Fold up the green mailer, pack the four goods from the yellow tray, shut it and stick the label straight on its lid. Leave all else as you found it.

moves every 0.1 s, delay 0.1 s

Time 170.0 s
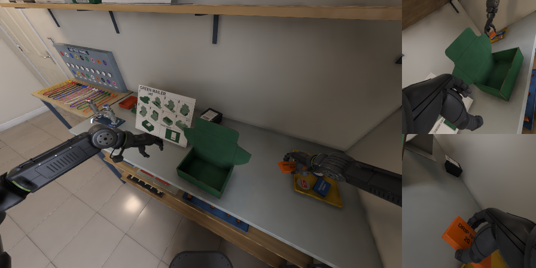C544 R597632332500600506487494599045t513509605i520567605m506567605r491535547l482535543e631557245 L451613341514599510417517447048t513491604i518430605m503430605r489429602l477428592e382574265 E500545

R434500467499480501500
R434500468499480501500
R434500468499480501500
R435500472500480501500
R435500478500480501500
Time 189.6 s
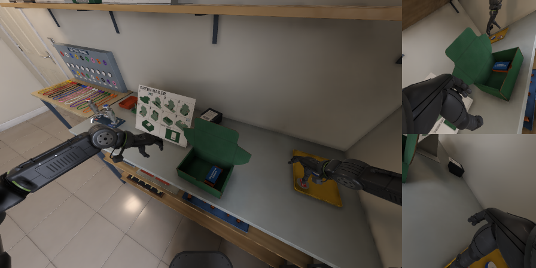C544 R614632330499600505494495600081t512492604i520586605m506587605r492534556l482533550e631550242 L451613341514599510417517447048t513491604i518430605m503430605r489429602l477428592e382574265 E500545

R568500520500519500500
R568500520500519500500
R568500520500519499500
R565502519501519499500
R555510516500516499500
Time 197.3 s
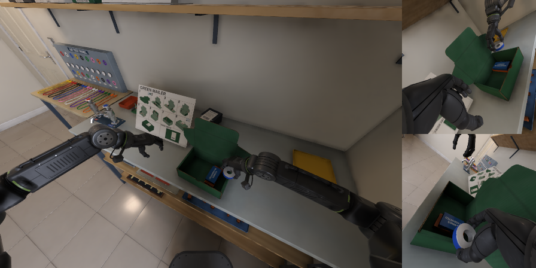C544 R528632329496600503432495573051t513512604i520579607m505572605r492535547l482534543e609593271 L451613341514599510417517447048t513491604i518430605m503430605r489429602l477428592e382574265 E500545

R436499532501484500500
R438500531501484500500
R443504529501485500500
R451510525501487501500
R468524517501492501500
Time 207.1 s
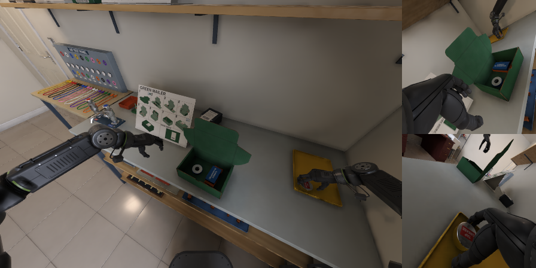C544 R631655323495600502410494543068t513499604i520580606m505580606r492534556l482533550e623579258 L451613341514599510417517447048t513491604i518430605m503430605r489429602l477428592e382574265 E500545

Rt500506500i500497500m500501500
Rt500505500i500497500m500503500
Rt500505500
Rt500505500i500497500
Rt500505500i500497500
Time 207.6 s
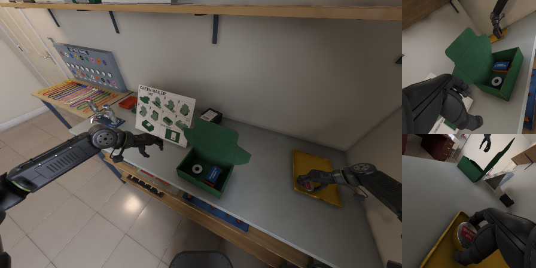C544 R631657323495600502410494543058t513508604i520576606m505581606r492534556l482533550e622580259 L451613341514599510417517447048t513491604i518430605m503430605r489429602l477428592e382574265 E500545

Rt500504500i500497500
Rt500504500i500497500
Rt500501500i500501500m500499500
Rt500506500i499498500m500497500r500500499l500500499
Rt500510499i499496500m500494500r500500497l500500498
Rt500511499i499494500l501500498
Rt501511499i500492500m500495500l501500498
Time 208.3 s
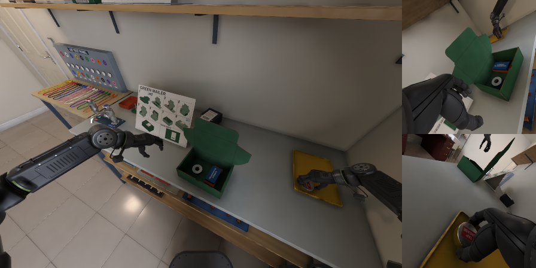C544 R631657323495600502410494543050t512513604i520575606m505577606r492534553l482533548e622580259 L451613341514599510417517447048t513491604i518430605m503430605r489429602l477428592e382574265 E500545

Ri500491500m500495500r500500498l501500498
Rr500500498
Rt501511498r500500498l500500498
Rr500500498l500500498
hold
Rr500500498l500500498
R499497499
R499489499
R500478499t502511499i499491500r500501499l500501499
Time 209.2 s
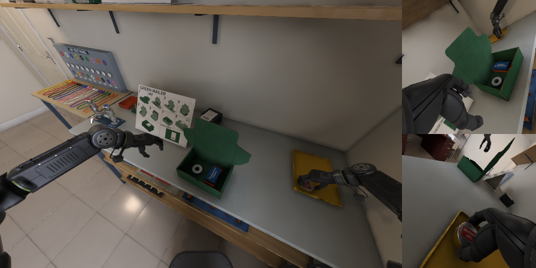C544 R631656323495600502410494543049t513513604i521574606m505576606r492534549l482533544e622579258 L451613341514599510417517447048t513491604i518430605m503430605r489429602l477428592e382574265 E500545

R500465499
R499456499
R495452498
R489453497t501512498m500497499r499501499l500501500
R476462496
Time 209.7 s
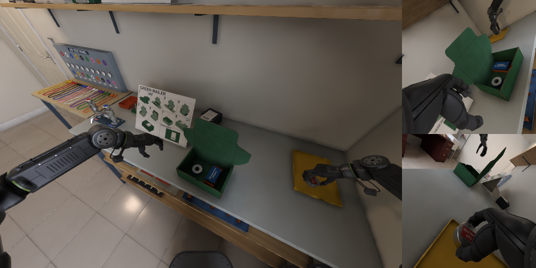C544 R631641323495600502410495543049t513513605i521574606m505575606r492535548l482534543e628568251 L451613341514599510417517447048t513491604i518430605m503430605r489429602l477428592e382574265 E500545

R463473495500501501500
R448485492
R438493490500502501500
R432497490
R430498490
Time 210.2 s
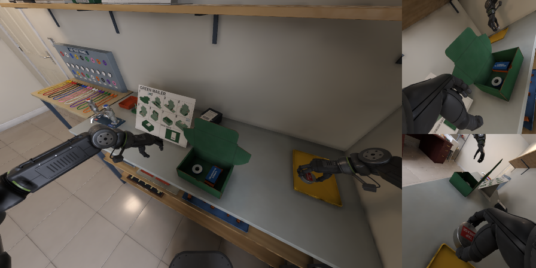C544 R612632320496600502410495544049t513513604i521574606m505575605r491536547l482535543e630557245 L451613341514599510417517447048t513491604i518430605m503430605r489429602l477428592e382574265 E500545

R429499490501501501500
R429500490501502501500
R429500490
R430499491500502501500
R430499492
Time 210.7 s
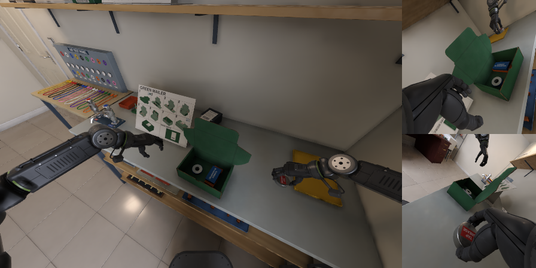C544 R582632316496600502411495546049t513513604i521574606m505575605r491536547l482535543e630559245 L451613341514599510417517447048t513491604i518430605m503430605r489429602l477428592e382574265 E500545

R431499494e494527518
R432499500501501501500
R433498506501502501500
R435498515
R437499522500502500500
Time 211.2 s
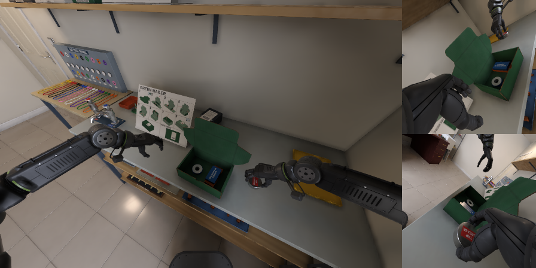C544 R553632316495600502412495548049t513513604i521574606m505575605r491536547l482535543e626573256 L451613341514599510417517447048t513491604i518430605m503430605r489429602l477428592e382574266 E500545

R438499528500502500500
R439499531
R439499532501502500500
R439499533501502500500
R439499533
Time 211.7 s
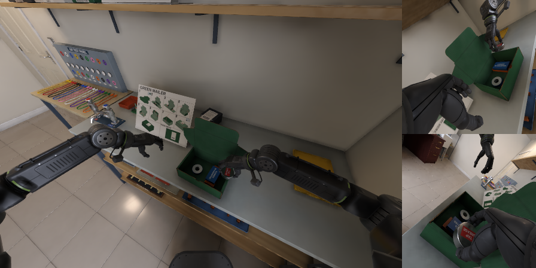C544 R527632329495600502413495550049t513513604i521574606m505575605r491536547l482535543e607591275 L451613341514599510417517447048t513491604i518430605m503430605r489429602l477428592e382574265 E500545

R440499533
R443501531501502500500
R448505528
R461517521
R476529513
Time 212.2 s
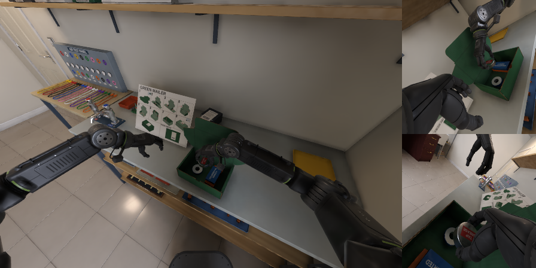C544 R502633342496600502414495552049t513513604i521574606m505575605r491536547l482535543e585597290 L452613340514599510417517447048t513491604i518430605m503430605r489429602l477428592e382574265 E500545

R490540506
R498545501
R502541499
R503532499
R502521499t500512498m500497500r500501499
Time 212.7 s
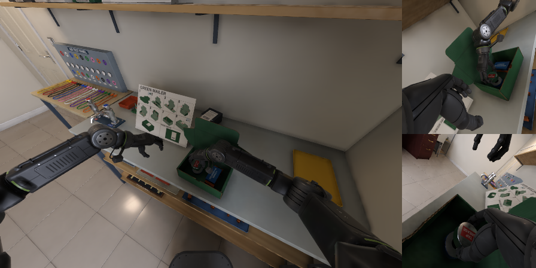C544 R497649345495600503415495552049t513513604i521574606m505575605r491536547l482535543e579603288 L452613340514599510417517447048t513491604i518430605m503430605r489429602l477428592e382574265 E500545

R501513499
R501506498
hold
hold
hold
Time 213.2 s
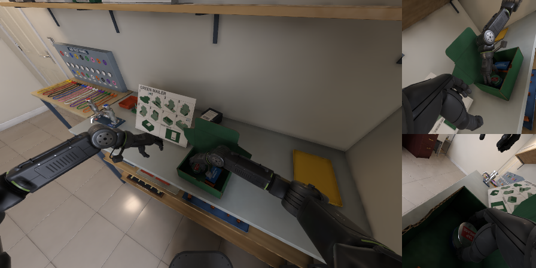C544 R498653345495600503415494552049t512513604i521574606m505576605r491536547l482535543e579604287 L452613340514599510417517447048t513491604i518430605m503430605r489429602l477428592e382574265 E500545

hold
R501501499t501506500i499496500m500498500
Rt500499500i500499500m500499500
Ri500501500m500501500
R501500499t500499500i500502500m500502500
Rt500498500i500502500m500503500
Rt500497500i500503500m500503500
Rt500487500i500508500m500508500r500499503l500500501
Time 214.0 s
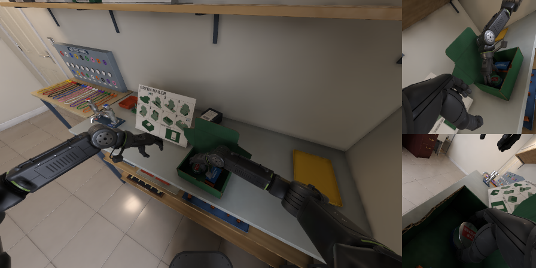C544 R498654345495600503415495552055t512510604i521577606m505579605r491536547l482535543e579604287 L452613340514599510417517447048t513491604i518430605m503430605r489429602l477428592e382574265 E500545

Ri500507500m500506500l501498503
Ri499503500m500503500r500498506l501498504
Ri499498500m500498500r500500503l500499502
Rm500497500r500501503l500500501
Rr500500502l500500501
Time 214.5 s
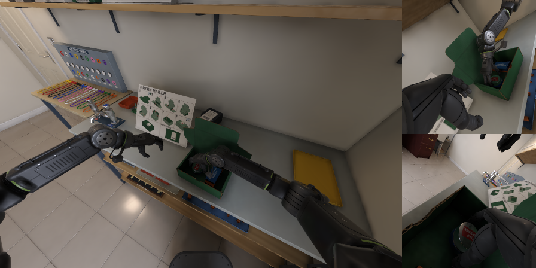C544 R498654345495600503415495552071t512498604i520581606m506582605r491535552l482533547e579604287 L452613340514599510417517447048t513491604i518430605m503430605r489429602l477428592e382574265 E500545

R501493499t500499500r500500502
R501481499l500500501
R501467499r500500501l500500501e507487509
R501455499l500500501
R503450495501503501500r500499501l501500501
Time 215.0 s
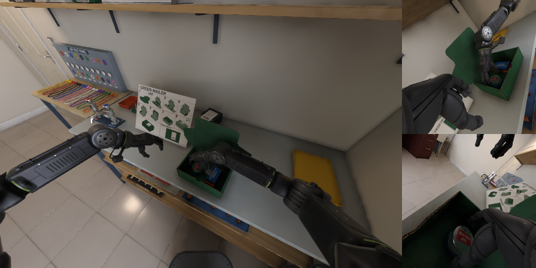C544 R498645345496600503415494552071t512497604i520581606m506581605r491535554l481533548e581601289 L452613340514599510417517447048t513491604i518430605m503430605r489429602l477428592e382574265 E500545

R507450488502507503500l501500501
R513457477504514507500
R520465465507522510500l500500501
R521475464508522511500
R515485475506515507500
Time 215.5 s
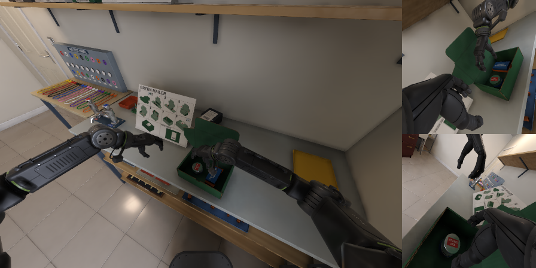C544 R503627336488598512429483568071t512497604i520581606m506581605r491534555l482533550e591602281 L452613340514599510417517447048t513491604i518430605m503430605r489429602l477428592e382574265 E500545

hold
hold
hold
hold
hold
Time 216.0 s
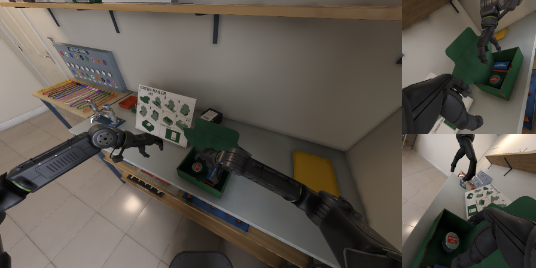C544 R505626333486598515433479572071t512497604i520581606m506581605r491534555l482533550e593603278 L452613341514599509417517447048t513491604i518430605m503430605r489429602l477428592e382574265 E500545

hold
R501499498
R502500498
hold
hold
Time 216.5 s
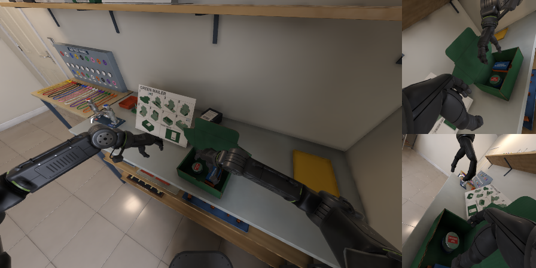C544 R505626333486598515433479572071t512497604i520581606m506581605r491534555l482533550e593603278 L452613341514599510417517447048t513491604i518430605m503430605r489429602l477428592e382574265 E500545

R501499498
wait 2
R501499499
R501495499e500495500 L501495499e501496501
R501487499e500487500 L501487499e501488501
R501477499e500479501 L501477499e501479501
R501472499e500474501 L501471498e500475501
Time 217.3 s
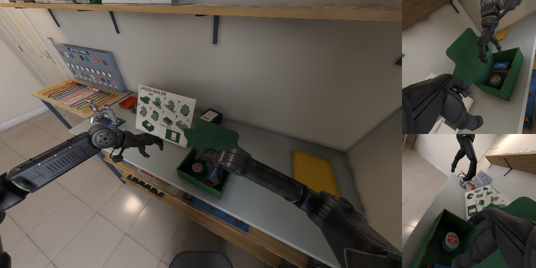C544 R505626333486598515433479572071t512497604i520581606m506581605r491534555l482533550e594602278 L452613341514599510417517447048t513491604i518430605m503430605r489429602l477428592e382573265 E500545

R500471499e499473501 L500471498e500474501
R500476499e499475500 L500475499e501475501
R500485499e499483499 L501485499
Re500492499
R501498499 L501498499
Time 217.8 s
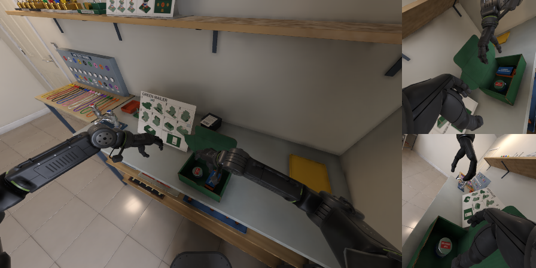C544 R505626333486598515433479572071t512497604i520581606m506581605r491534555l482533550e593603278 L452613341514599510417517447048t513491604i518430605m503430605r489429602l477428592e382574265 E500545

hold
hold
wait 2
B500505494
B500514482
B500526467
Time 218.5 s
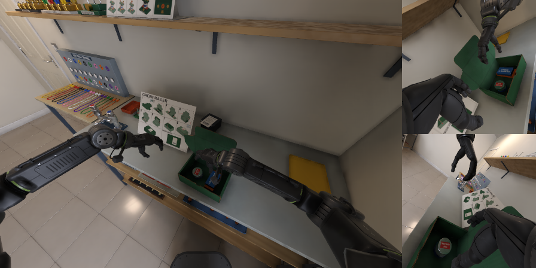C544 R504626333486598515433479572071t512497604i520581606m506581605r491534555l482533550e592603277 L451613341514599510417517447048t513491604i518430605m503430605r489429602l477428592e381574266 E500545

B500536454
B500545443
B500552434
B501556428
B502557426
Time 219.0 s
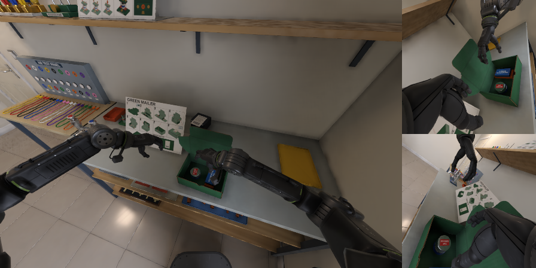C544 R505626333486598515433479571071t512497604i520581606m506581605r491534555l482533550e592603276 L451613341514599510417517447048t513491604i518430605m503430605r489429602l477428592e380574269 E500545

B502556428
B501553432
B500547440
B500538451
B500528464
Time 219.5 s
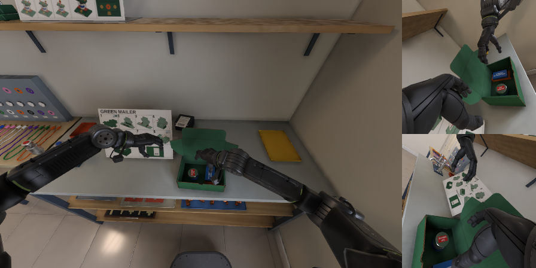C544 R505626333486598515433479572071t512497604i520581606m506581605r491534555l482533550e594603276 L452614341514599509417517447048t513491604i518430605m503430605r489429602l477428592e382574267 E500545

B500517478
hold
hold
hold
hold
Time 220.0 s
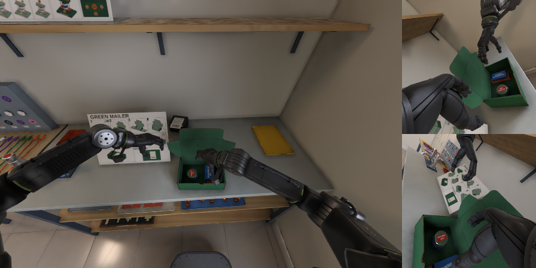C544 R505626333486598515433479572071t512497604i520581606m506581605r491534555l482533550e594603278 L452613340514599510417517447048t513491604i518430605m503430605r489429602l477428592e382574265 E500545

hold
hold
hold
hold
hold
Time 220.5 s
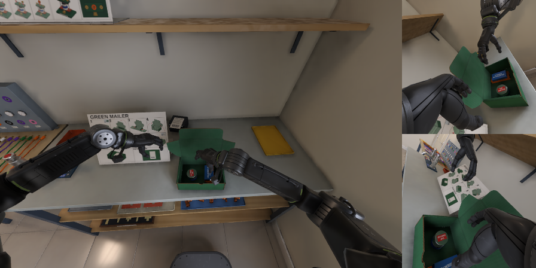C544 R505626333486598515433479572071t512497604i520581606m506581605r491534555l482533550e594603278 L452613341514599510417517447048t513491604i518430605m503430605r489429602l477428592e383574265 E500545

R501502502508509504500t500496500i500504500m500504500
R500504505517517508500t501492499i500508499m500508500
R499507506523524511500
R499507507525526512500
R499507507526527513500
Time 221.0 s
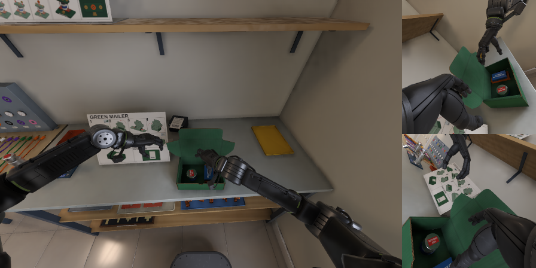C544 R504627336482592536450461577081t513490604i520588605m506589605r491534555l482533550e589613266 L451613340514599510417517447048t513491604i518430605m503430605r489429602l477428592e382574265 E500545

R499507508527526512500
R496502507527524512500
R492495506528519511500e450524457
R485479504531510511500e461514473
R481468503533501508500e476506491
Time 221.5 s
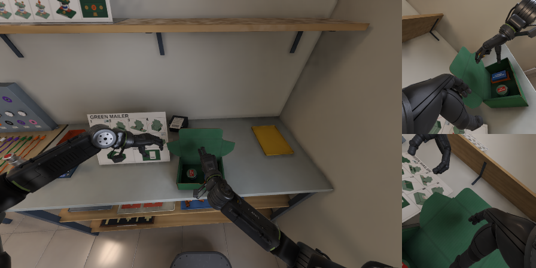C544 R503627341486567573486426566081t513490603i520588605m506589605r491534555l482533550e570626247 L452613341514599510417517447048t513491604i518430605m503430605r489429602l477428592e382574266 E500545

R484472501525497505500e488502500
Re495501502
R497494499505498501500
R500498499
hold
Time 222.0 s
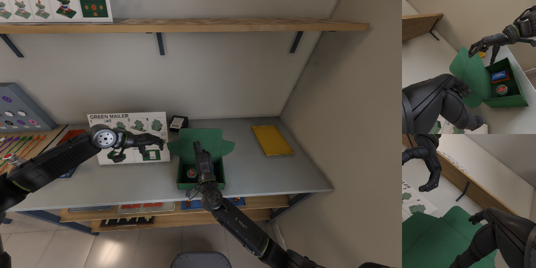C544 R497618342481545587490411544081t513490603i520588605m506589605r491534555l482533550e567626247 L452613341514599510417517447048t513491604i518430605m503430605r489429602l477428592e382574265 E500545

hold
hold
Rr500500503l501499501
Ri499501500m499500500r500501522l501497511
Ri498501500m498500500r498522543l499508532
Rr497548542l494535539
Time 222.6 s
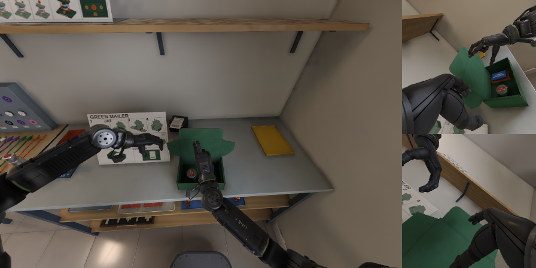C544 R497618342481545587490411544081t513489603i519589604m505589605r492532569l483530557e567626247 L452613341514599510417517447048t513491604i518430605m503430605r489429602l477428592e382574265 E500545

Rr497550525l493553525
Rr501531506
Rr501514498l499523495
Rr501508498l500510495
R504490506499503500500
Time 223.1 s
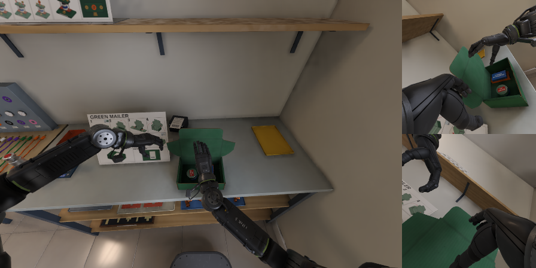C544 R497618342481545587490411544081t513489603i518588605m504589605r490585603l476583588e567626247 L452613341514599510417517447048t513491604i518430605m503430605r489429602l477428592e382574265 E500545

R508473520496507500500e494496524
R511459533494511499500e489493539
R512456540492512499500e486490548
R510466543491510499500e489486551
R507482544489506499500e493483549
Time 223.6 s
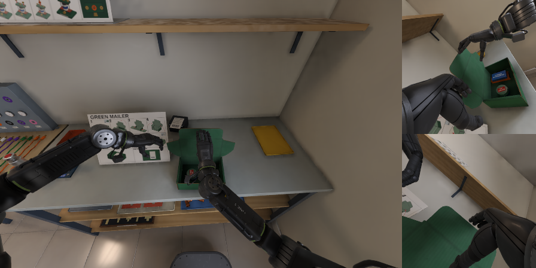C544 R501606354492551585495414551081t513489603i518588605m504589605r490590602l476588586e563624261 L452613341514599510417517447048t513491604i518430605m503430605r489429602l477428592e382574265 E500545

R504498538490503499500e495484538
R503510527492501499500
R502518515
R502521506
R501519501
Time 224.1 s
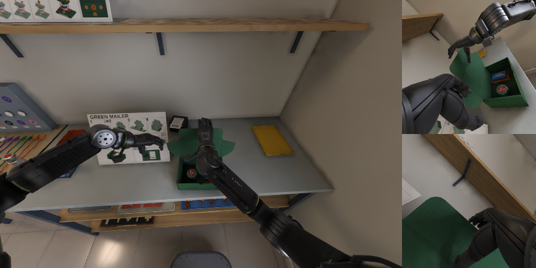C544 R502608367496561579496421561081t513489603i518588605m504589605r490590602l476588586e562620270 L452613340514599510417517447048t513491604i518430605m503430605r489429602l477428592e382574265 E500545

hold
hold
hold
R501502499i500501500
hold
R501502498501500500500
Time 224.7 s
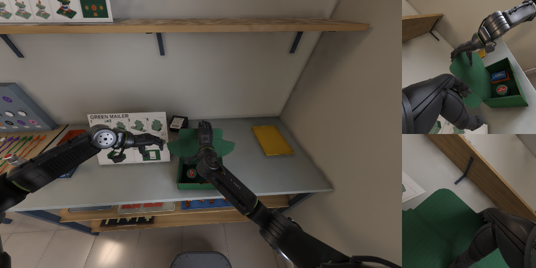C544 R502612367496561579496421561081t513489603i518590604m504589605r490590602l476588586e561620270 L452613341514599510417517447048t513491604i518430605m503430605r489429602l477428592e382574265 E500545

R502502492507500501500
R502503485515500501500
R501504480521500501500i500498501e505508480
R501506478523500501500e507506484
R500507480524500501500i500497501l501500500e508503491
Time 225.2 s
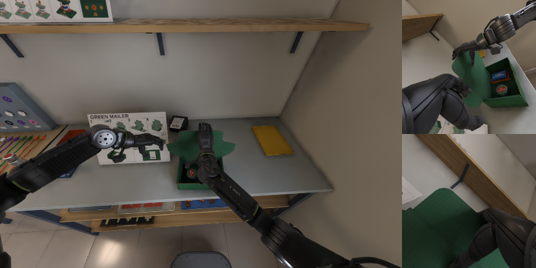C544 R503611363496547588497412547081t513489603i518592603m504589605r490590602l476588585e563623264 L452613341514599510417517447048t513491604i518430605m503430605r489429602l477428592e383574266 E500545

R500507482524500502500e508500498
R500508487524499502500i500495502
R500509491524499501500l500499501
R500513493520499501500i500495502
R500517494515499501500t500501500l499497502
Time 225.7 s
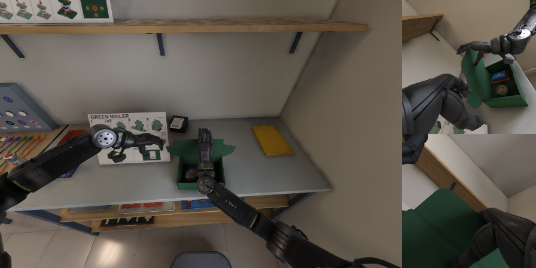C544 R502612358495515599499401515081t513489603i518592603m504589605r490590602l477591584e565622266 L452613341514599510417517447048t513491604i518430605m503430605r489429602l477428592e382575267 E500545

R500521494510499501500i500493502l500496503
R501521494i500495502l500496502
R501522493l500496502
R501522493t500499500
R501522496i500501500
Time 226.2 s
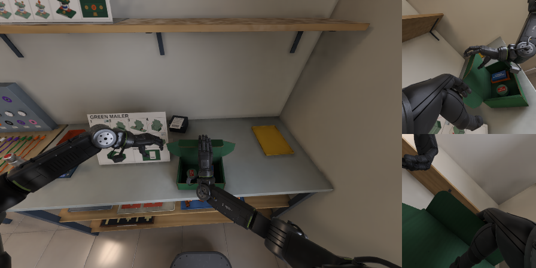C544 R502620354495504600499400504081t513490603i518586605m504589605r490590602l477585587e563622266 L452613341514599510417517447048t513491604i518430605m503430605r489429602l477428592e382574265 E500545

R501521499i500503499l500499500
R501515500i500503499l500502499
Ri500503499l500503498
Rl500504498
Rl500503498
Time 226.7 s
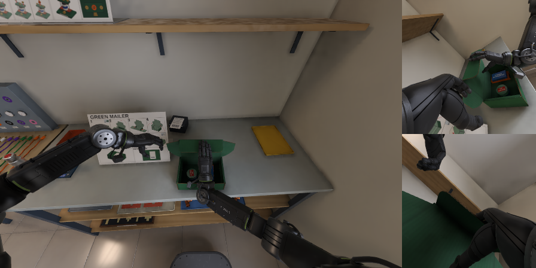C544 R502626354494504600499400504081t513489603i518589604m504589605r490590602l477586587e561622266 L452613341514599510417517447048t513491604i518430605m503430605r489429602l477428592e382574265 E500545

hold
hold
R500496486495502500500l499502499
R500493472488504500500
R501491463481505500500
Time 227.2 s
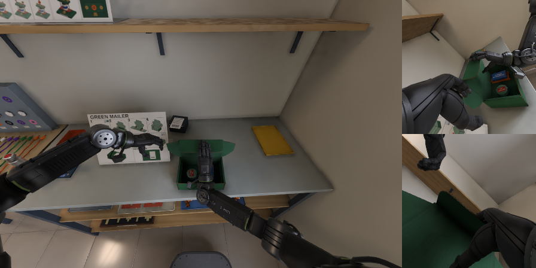C544 R502626352496507600499400507081t513489603i518589604m504589605r490590602l476588586e563623262 L452613341514599510417517447048t513491604i518430605m503430605r489429602l477428592e382574265 E500545

R502490464477504500500
R504493470473503500500
R504496476469503501500l500499501
R505499480466503501500
R506500483465503501500e485504473 L501500500499499499500
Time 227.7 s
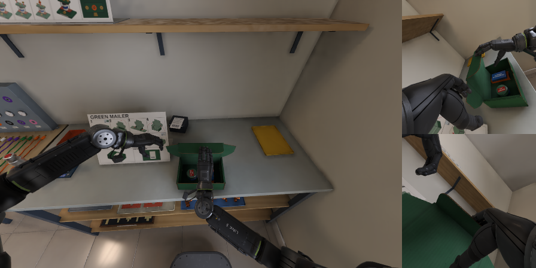C544 R503625339501545589501411545081t513489603i518590604m504589605r490590602l476589585e564627243 L452613341514599510417517447048t513491604i518430605m503430605r489429602l477428592e382574266 E500545

R509500485465502501500i500498501e493501493 L503501501494492494500
R513502488466501502500i499498501e500500506 L505503502488484487500
R521504492469493506500e519497511 L507504504483478483500
R529505496473485511500m499497501e542492511 L507504504482476481500
R538504501476479516500i499498501e564484514 L507504503481475481500
